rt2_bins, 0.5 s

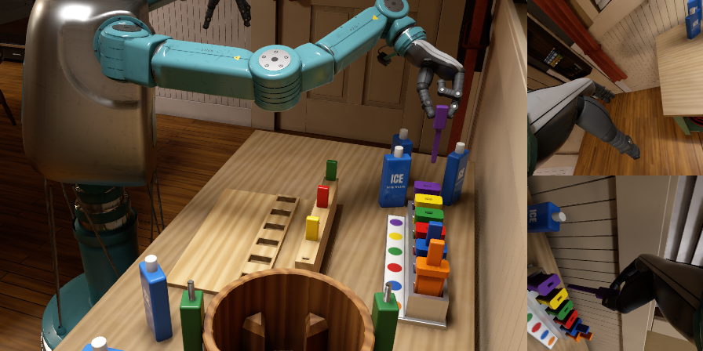R 656 -493 265, -27 -63 -73, 90 -44 5, 10, tips 16 28 125, 15 61 126, 7 45 64. L 398 173 304, 0 0 -100, -100 0 0, 96, tips 15 12 123, 21 -106 124, 4 -106 125. Base. Camera 67 -1277 628, 26 84 -48, 96 -29 0

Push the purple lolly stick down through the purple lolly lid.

0 128 127 99 127 133 128 255 128 128 128 128 128 128 128 128 128 128 128 128 128 128 128 0 128 128 128 128 128 128 128 128 128 128 128 128
